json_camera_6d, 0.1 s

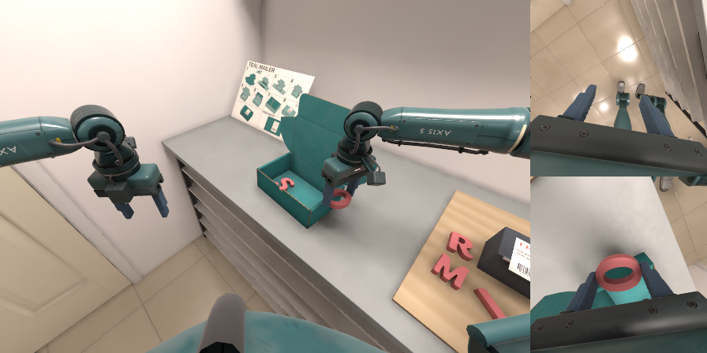R 190 51 530, 0 76 65, -90 28 -33, 66. L -270 80 466, 0 76 65, 100 -3 4, 70. Base. Head -9 41. Camera 1358, 0 -75 -66
{"right": {"position": [0.190, 0.051, 0.530], "rotation": [0.431, 0.587, -0.685, -0.902, 0.283, -0.325], "gripper": 0.066}, "left": {"position": [-0.270, 0.080, 0.466], "rotation": [-0.054, -0.649, 0.759, 0.999, -0.033, 0.043], "gripper": 0.070}, "base": [0.000, 0.000, 0.000], "head": [-0.151, 0.720]}

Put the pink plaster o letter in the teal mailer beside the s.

{"right": {"position": [0.155, 0.019, 0.571], "rotation": [0.530, 0.557, -0.639, -0.848, 0.352, -0.397], "gripper": 0.057}, "left": {"position": [-0.270, 0.080, 0.466], "rotation": [-0.054, -0.649, 0.759, 0.999, -0.034, 0.042], "gripper": 0.070}, "base": [0.000, 0.000, 0.000], "head": [-0.151, 0.720]}
